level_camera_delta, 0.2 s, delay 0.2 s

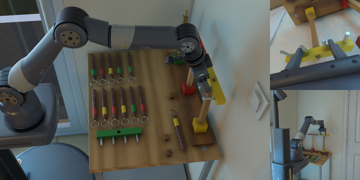R 251 762 709, 42 91 5, -12 0 99, 70. Base. Camera 1078, 1 75 66, 100 -1 0

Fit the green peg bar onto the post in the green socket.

R496494500500499500500
